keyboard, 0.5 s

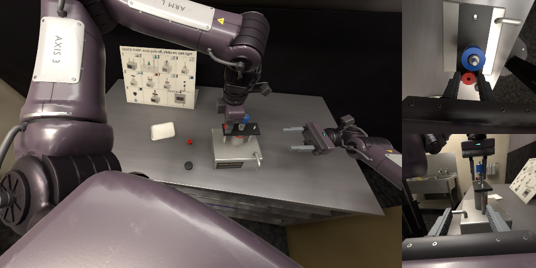R 313 426 287, -100 3 -3, -3 0 100, 64. L 92 394 324, 0 100 0, 4 0 -100, 32. Base. Camera 608, 0 81 59, 100 0 0

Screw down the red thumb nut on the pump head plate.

L> d1 q50 x16
